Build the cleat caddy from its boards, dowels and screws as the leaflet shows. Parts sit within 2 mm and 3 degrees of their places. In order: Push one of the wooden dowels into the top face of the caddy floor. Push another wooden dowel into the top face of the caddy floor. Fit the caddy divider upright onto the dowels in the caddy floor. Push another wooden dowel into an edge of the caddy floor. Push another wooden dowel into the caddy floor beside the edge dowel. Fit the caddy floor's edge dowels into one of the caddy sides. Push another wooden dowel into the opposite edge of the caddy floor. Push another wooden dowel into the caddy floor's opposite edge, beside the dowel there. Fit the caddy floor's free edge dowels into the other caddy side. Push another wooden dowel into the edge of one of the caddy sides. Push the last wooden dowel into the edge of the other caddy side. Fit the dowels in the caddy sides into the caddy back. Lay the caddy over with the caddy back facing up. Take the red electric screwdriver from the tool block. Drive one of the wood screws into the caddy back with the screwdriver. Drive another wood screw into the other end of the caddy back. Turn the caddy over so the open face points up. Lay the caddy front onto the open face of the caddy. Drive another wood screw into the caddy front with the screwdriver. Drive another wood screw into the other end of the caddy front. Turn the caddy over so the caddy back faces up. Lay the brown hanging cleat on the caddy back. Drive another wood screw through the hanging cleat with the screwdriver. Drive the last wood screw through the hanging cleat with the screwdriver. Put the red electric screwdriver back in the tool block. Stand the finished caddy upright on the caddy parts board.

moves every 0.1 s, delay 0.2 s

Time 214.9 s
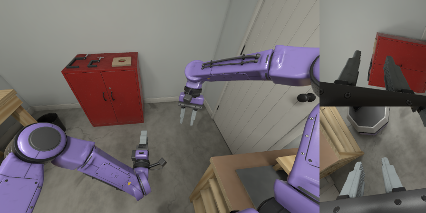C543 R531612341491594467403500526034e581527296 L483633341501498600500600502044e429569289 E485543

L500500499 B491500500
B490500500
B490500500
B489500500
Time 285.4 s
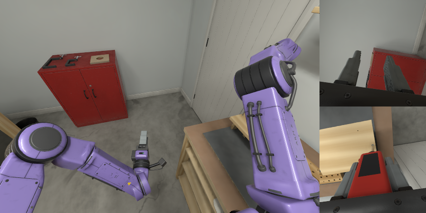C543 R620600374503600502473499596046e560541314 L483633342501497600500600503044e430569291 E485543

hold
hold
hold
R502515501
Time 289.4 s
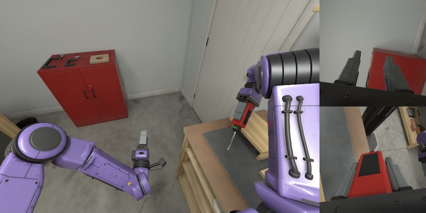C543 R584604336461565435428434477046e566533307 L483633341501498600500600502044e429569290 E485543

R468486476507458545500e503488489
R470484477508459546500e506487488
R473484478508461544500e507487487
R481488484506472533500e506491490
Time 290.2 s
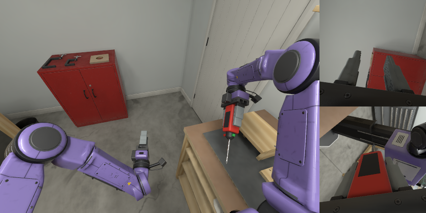C543 R569598325472548417520418446046e568527301 L483633341501498600500600502044e429569290 E485543

R499499499
hold
R496496496502493508500
R491492491505482521500
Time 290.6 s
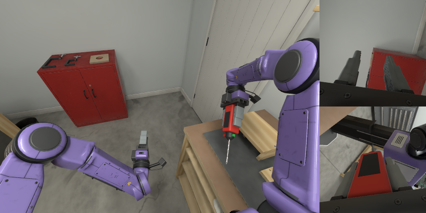C543 R568597325472548417522419446046e568526301 L483633341501498600500600502044e429569290 E485543

R486487486508470533500
R483484483509463541500
R483482482510460543500
R484483483511459544500e527492480
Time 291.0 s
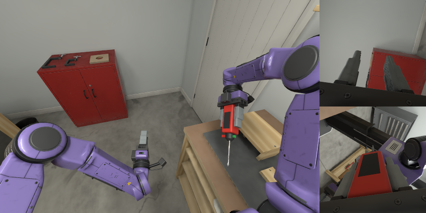C543 R565595321481547414556434451046e571524297 L482633341501498600500600502044e429569290 E485543

R487484486511459543500
R489484488511459543500
R490485489512458541500
R491485490513457540500
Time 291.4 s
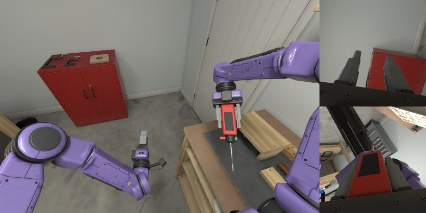C543 R560589317497552415595475481046e581522291 L483633341501498600500600502044e429569290 E485543

R491485492514457538500
R491485493514457537500
R492486495514456535500
R492486496515456533500
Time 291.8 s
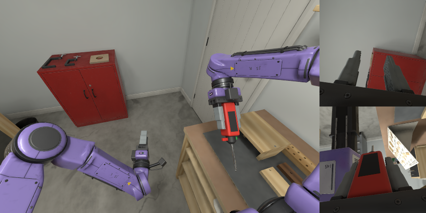C543 R558585314510566426594517528046e595526286 L483633341501498600500600502044e429569290 E485543

R493486497517456531500
R492485498518456529500
R492485499520456527500
R490484499521456524500
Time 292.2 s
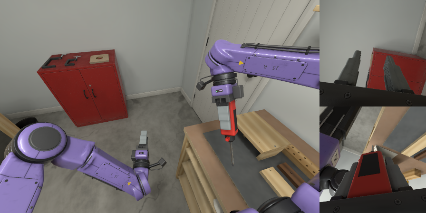C543 R555581313515583446559536572046e607535283 L483633341501498600500600502044e429569290 E485543

R489482499522457522500
R488481500523458519500
R484480498523462517500
R477480495522468514500
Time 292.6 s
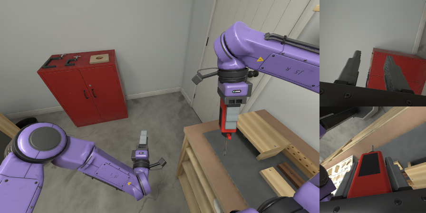C543 R551575313511597479503520598046e614544283 L483633341501498600500600502044e429569290 E485543

R470482491517476511500
R467485489511485508500
R472490490
R482494494
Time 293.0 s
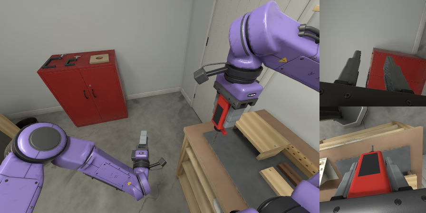C543 R544570311503600499477502597046e615547284 L482633341501498600500600502044e429569290 E485543

hold
hold
R500499499
hold
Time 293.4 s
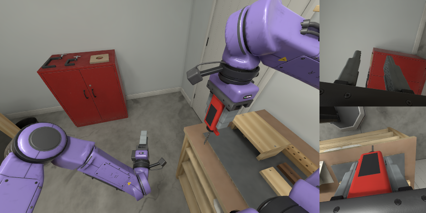C543 R540569309501600500474500597046e613545285 L483633341501498600500600502044e429569290 E485543

R499499499
hold
B500500498
B500500493
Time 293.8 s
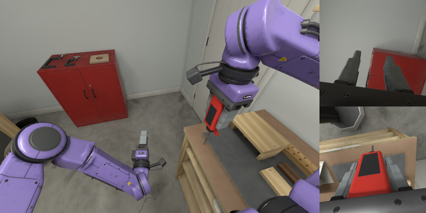C543 R540569309501600500475500597046e613545285 L483633341501498600500600502044e429569290 E485543

B500500484
B500500474
B500500465
B500500458
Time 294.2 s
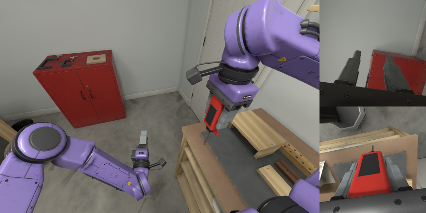C543 R540569309501600500475500597046e614545285 L483633341501498600500600502044e429569290 E485543

R501499499 L501500500 B500500450
L501500500 B500500443
B500500437
R501499499 B500500431
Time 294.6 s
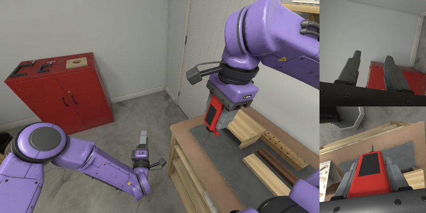C543 R540569309501600500475500597046e612545287 L483633341501498600500600502044e427569288 E485543

L501499499 B500500426
B500500422
L501499499 B500500419
B500500416
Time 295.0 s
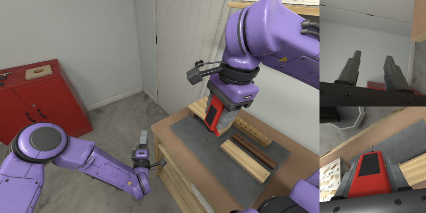C543 R540569309501600500475500597046e611545288 L483633341501498600500600502044e427569288 E485543

B500500414
B500500413
B500500413
B500500414
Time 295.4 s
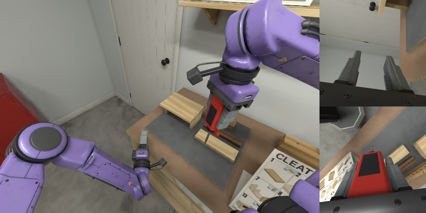C543 R540569309501600500475500597046e613545285 L483633341501498600500600502044e429569290 E485543

B500500417
B500500420
B500500424
B500500428
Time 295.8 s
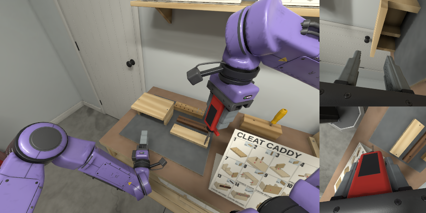C543 R540569309501600500475500597046e613545285 L483633341501498600500600502044e429569290 E485543

B500500434
B500500440
B500500447
B500500454
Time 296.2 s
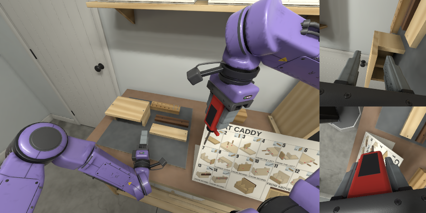C543 R540569309500600500475500597046e613545285 L483633341501498600500600502044e429569290 E485543

L498500500 B500500462
B500500470
B500500479
R498498500 B500500488
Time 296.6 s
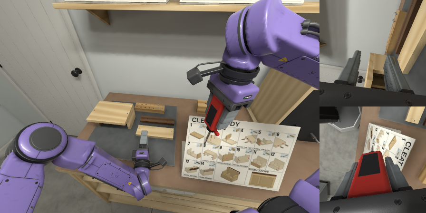C543 R540569309500600500475500597046e613545285 L483633342501498600500600502044e429569290 E485543

L498500499
hold
hold
hold
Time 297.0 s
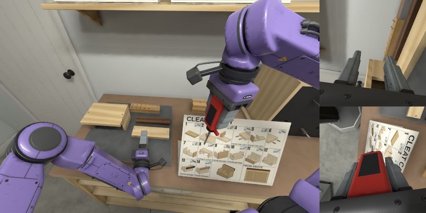C543 R540569309501600500475500597046e613545285 L482633341501498600500600502044e429569290 E485543

hold
L486499500496495497496
L471499501492489494500
L453507498486480489500e468499493
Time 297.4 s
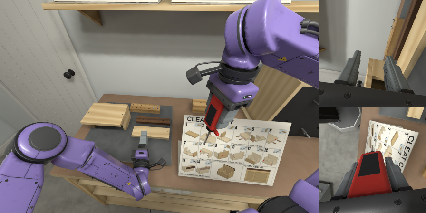C543 R540569309501600500475500597046e613545285 L482633341500499600500600501040e428569290 E485543

L443518494483473485500e460510491
L437527486481468482500e457520489
L436531479481465481500e460523488
Re501497499 L437530470482463481500e462522486
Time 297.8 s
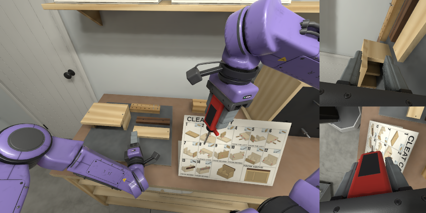C543 R540569309501600500475500597046e613545285 L466637340476517596516598487040e417570287 E485543

L439529462484461481500e465521486
L443527454485459482500
L448525448487458483500
L455522443488456484500
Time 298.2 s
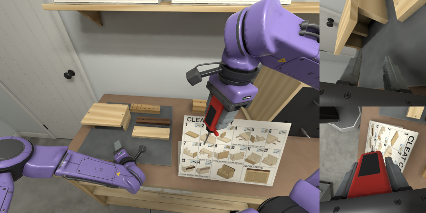C543 R540569309501600500475500597046e613545285 L446647330447542574543588481040e406577283 E485543

Re500499499 L461520439489455486500e490494494
L469516435490454488500e496488497
L475513431491454489500e497484497
L482509429492453491500e497483497
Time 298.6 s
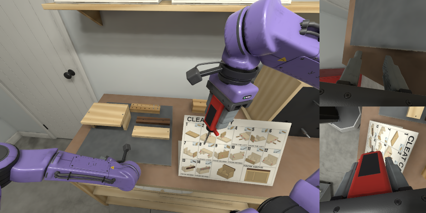C543 R540569309501600500475500597046e613545285 L432653312429560537563578496040e401576280 E485543

L488505428492452493500e496484496
L495501428492452495500e497485496
L502498429492451497500e495486495
L509494431492451499500e493486494
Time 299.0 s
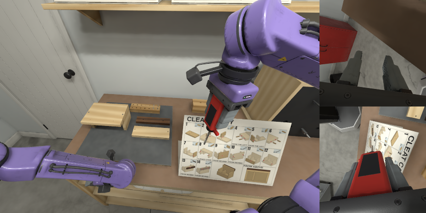C543 R540569309501600500475500597046e613545285 L428656289427568494566572523040e399571279 E485543

L516490434491451500500e493490493
L523486437490452502500e492491493
L528482442489452504500e493492493
L533478447488452506500e491493492
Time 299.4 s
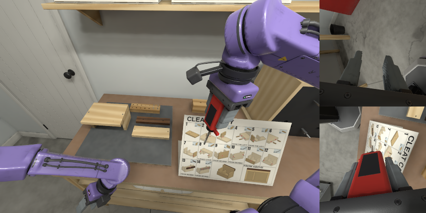C543 R540569309501600500475500597046e613545285 L432652266445566448544575548040e397567277 E485543

L538476453487453508500e490494492
L542473460486453509500
L544471467484454510500
L547468475482455511500
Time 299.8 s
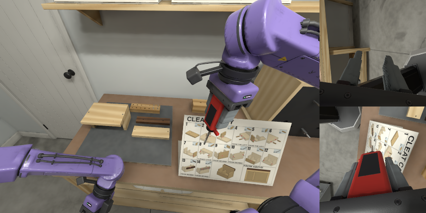C543 R540569309501600500475500597046e613545285 L442646252470555422516583553040e394565274 E485543

L548466483481456511500e488499489
L549465491479457512500
L549464498477457512500
L548463506475458512500
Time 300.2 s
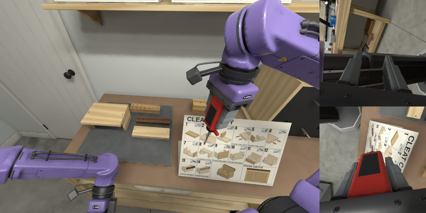C543 R540569309501600500475500597046e613545285 L457636245507537407483592536040e391564271 E485543

L546463514473460512500
L544463522471461511500
L541464529470462511500e486508486
L537465536468463510500
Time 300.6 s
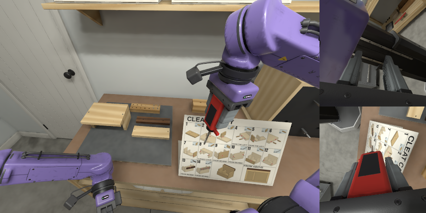C543 R540569309501600500475500597046e613545285 L472624248544515412463593497040e388564268 E485543

L532466542466465509500
L527468549464466507500
L522470555463467505500
L515473560462468503500
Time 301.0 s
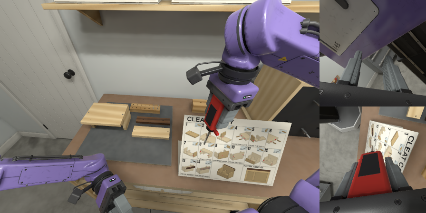C543 R540569309501600500475500597046e613545285 L483613260574494433463579451040e383567263 E485543

L509476564461469502500
L501480567460470500500
L495484570459471498500
L488488571458472495500
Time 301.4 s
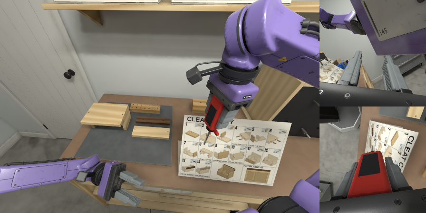C543 R540569309501600500475500597046e613545285 L487605279592476469484550415040e379570259 E485543

L481492572458473492500
L474496571458474490500
L468500570458474488500
L462505568459475485500
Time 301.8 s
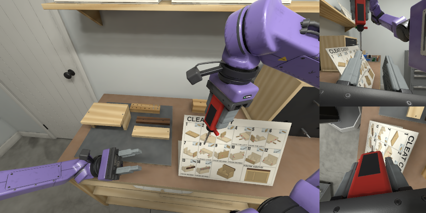C543 R540569309501600500475500597046e613545285 L483601302593465510513507401040e376574254 E485543

L457509566459475483500
L451515562460476480500
L446519559461476478500
L441525554462476476500
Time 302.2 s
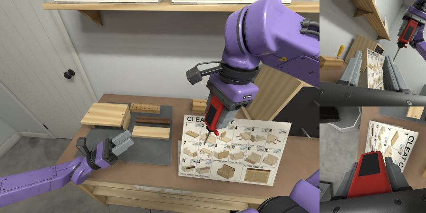C543 R540569309501600500475500597046e613545285 L471603323579464550535460415040e373579249 E485543

L437530550463475474500
L434536544465475472500
L433540537466475470500
L432543531468474468500
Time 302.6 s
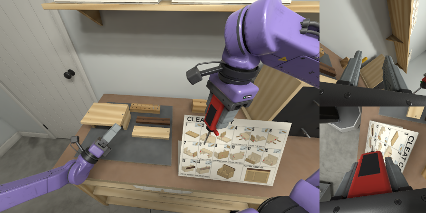C543 R540569309501600500475500597046e613545285 L452611340553473580537422449040e371584244 E485543

L433546525470474468500
L439548521475477470500
L447547519480480475500
L463537520487486483500
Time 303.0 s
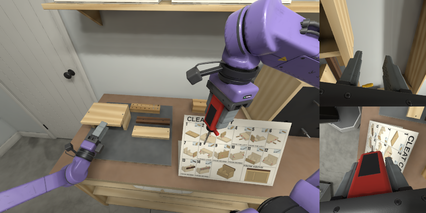C543 R540569309501600500475500597046e613545285 L429627350520492598511401490040e371588241 E485543

L478525521492491490500
L491513517
hold
hold
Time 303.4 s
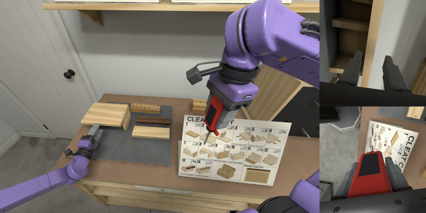C543 R540569309501600500475500597046e613545284 L421635356509499600500400499040e373591244 E485543

hold
hold
hold
hold
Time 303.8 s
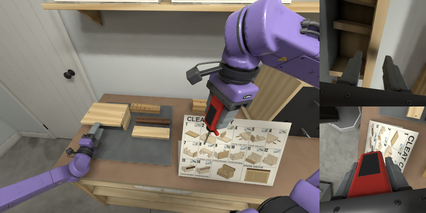C543 R540569309501600500475500597046e613545285 L421635357509500600500400500040e373591245 E485543

R501500500 L500500500
hold
hold
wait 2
L501500512
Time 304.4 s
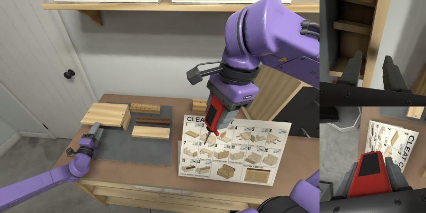C543 R540569309501600500475500597046e614545285 L421635357509500600500400500040e373591245 E485543

L502500524
L503500535
L504500539
L503500539
L503499537500500499500
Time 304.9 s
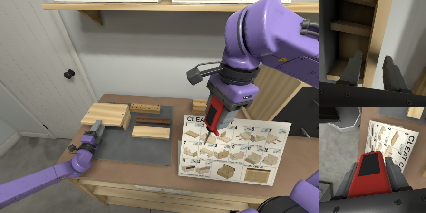C543 R540569309501600500475500597046e614545284 L422635366509500600500400500040e376592252 E485543

L502499529
L502499521
hold
hold
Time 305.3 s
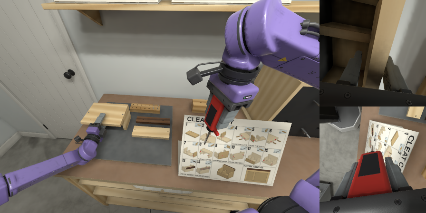C543 R540569309501600500475500597046e614545284 L423635376509499600499400500040e381593259 E485543

L500500501
hold
hold
L500500500500500500460
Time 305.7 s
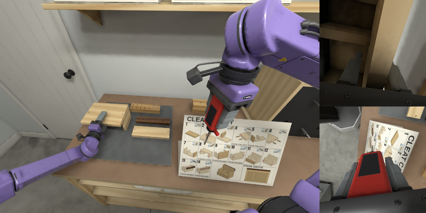C543 R540569309501600500475500597046e614545285 L423635377509500600499400500040e382593260 E485543

hold
hold
hold
hold
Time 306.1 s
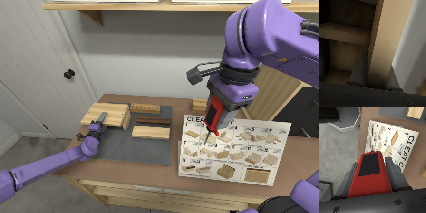C543 R540569309501600500475500597046e614545285 L423635377509500600500400500022e382593260 E485543

hold
L500490500e498492500
L499479500501500501500
L494465502504501504500
L490452503512502509500
L492444504520503516500
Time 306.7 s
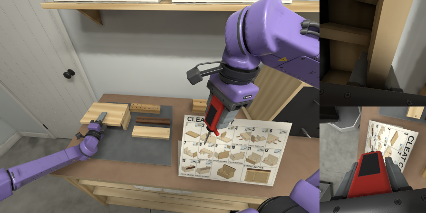C543 R540569309501600500475500597046e614545284 L423632377509502600501400502022e381589259 E485543

L498445504525503522500
L504445504529503526500
L510448502530503527500
L512449498531502527500
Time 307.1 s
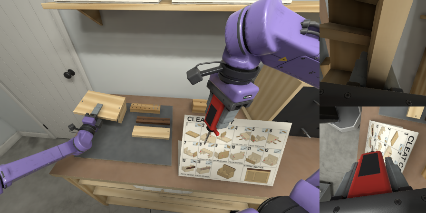C543 R540569309501600500475500597046e614545284 L421616379515482597521404479022e380586259 E485543

L514450494531501526500
L515452491532500525500
L516454488532500525500
L518457486532500524500
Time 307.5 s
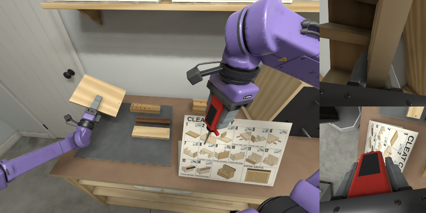C543 R540569309501600500475500597046e614545284 L425601378526458587545426450022e382586261 E485543

L519459484533499524500
L520462481534498523500
L521464479534498523500e510498513
L521468476534497522500e509496511
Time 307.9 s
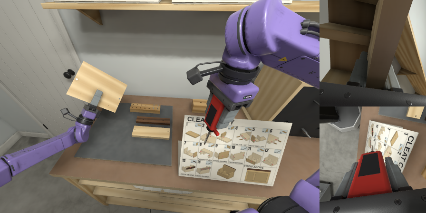C543 R540569309501600500475500597046e614545284 L431588374540439568561462430022e384585264 E485543

L522470474534497522500e509494512
L522474473535497521500e509496510
L522477472535497520500e509496510
L522481471535497519500e509495510
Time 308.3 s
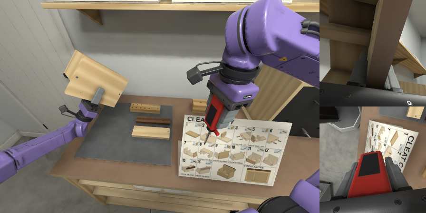C543 R540569309501600500475500597046e614545284 L437580366555430545567506426022e387584267 E485543

L521485471535496518500
L521489470535497518500
L520492470535497517500
L520496471536497517500
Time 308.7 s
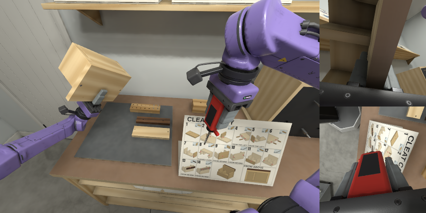C543 R540569309501600500475500597046e614545284 L444576357569431519564547439022e389583270 E485543

L519499471536497516500
L518503473536497515500
L518507474535498515500
L516510475535499515500
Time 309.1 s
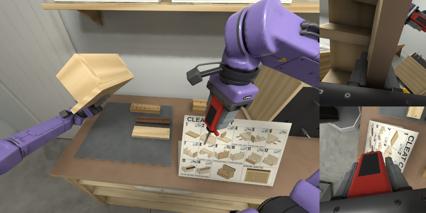C543 R540569309501600500475500597046e614545284 L450576348582443495553578466022e391580272 E485543

L515514477535499515500
L513516479535500514500
L512520481534500514500
L510522484534501514500
